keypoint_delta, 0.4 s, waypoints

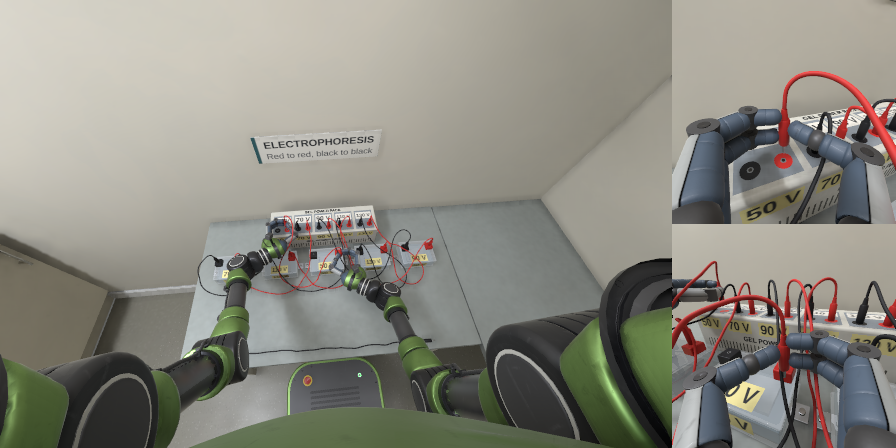R 15 844 431, -42 0 91, 90 -8 42, 6, tips 0 -12 128, 12 11 130, -12 11 130. L -191 799 534, 27 1 96, 96 6 -27, 6, tips 0 12 129, 12 -11 130, -12 -11 131. Base. Camera 1771, 0 84 55, 100 0 0

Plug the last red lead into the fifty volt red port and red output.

R490498523504501502493502497t500504498i500497499m500497498 L500500500494500502506501499t500498499i500503499m500503498
